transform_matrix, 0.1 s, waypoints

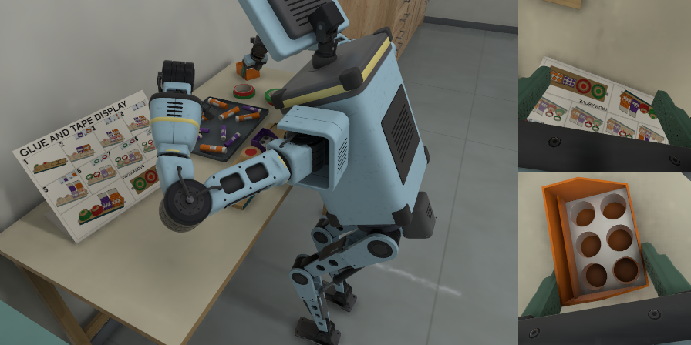R 675 -549 27, 47 -27 -84, -51 -86 0, 75. L 394 341 247, 20 0 -98, 0 100 0, 110. Base. Camera -203 968 833, 38 -67 -64, -88 -47 -3
right matrix: 0.724 -0.506 0.469 0.675 -0.427 -0.862 -0.272 -0.549 0.542 -0.004 -0.840 0.027; gripper: 0.075
left matrix: -0.980 0.001 0.199 0.394 0.002 1.000 0.004 0.341 -0.199 0.005 -0.980 0.247; gripper: 0.110
base: 0.000 0.000 0.000

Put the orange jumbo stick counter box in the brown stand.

right matrix: 0.722 -0.506 0.471 0.669 -0.423 -0.862 -0.279 -0.542 0.548 0.002 -0.837 0.063; gripper: 0.073
left matrix: -0.982 0.001 0.189 0.394 0.002 1.000 0.005 0.341 -0.189 0.006 -0.982 0.248
